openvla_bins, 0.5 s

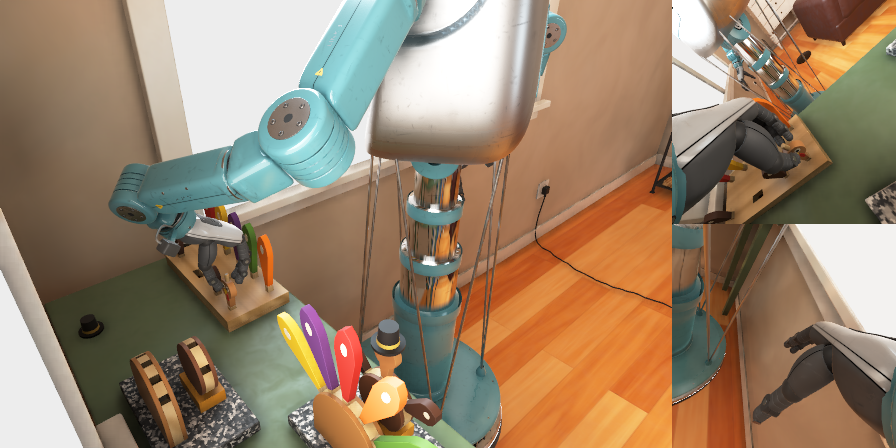R 312 -76 1398, 2 86 50, -100 -1 5, 96, tips 15 -12 123, 21 106 124, 4 106 125. L -188 96 827, 2 86 51, -78 33 -53, 22, tips 15 -28 124, 21 -64 126, 4 -65 125. Base. Camera 1336, -2 -86 -50

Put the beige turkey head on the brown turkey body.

128 128 128 128 128 128 255 128 128 128 128 128 128 128 128 128 128 137 133 128 129 128 12 128 123 128 128 135 128 128 134 128 128 128 128
